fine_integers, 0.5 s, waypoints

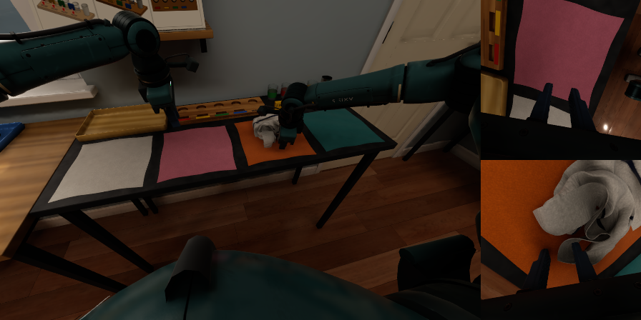R 565 -264 28, 31 -12 -94, 88 -32 34, 34. L 569 76 163, 20 -6 -98, -98 -5 -20, 26. Base. Head -12 46. Camera 108 -16 441, 68 -14 -72, -20 -98 0
56475,-26414,2817,23339,16277,2767,3391,56871,7650,16331,-21872,21023,-2912,2578,0,0,0,-2014,7980

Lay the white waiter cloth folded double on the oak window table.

56562,-26478,2645,23336,16267,2777,0,56868,7649,16330,-21872,21024,-2911,2578,0,6,1,-2020,7978
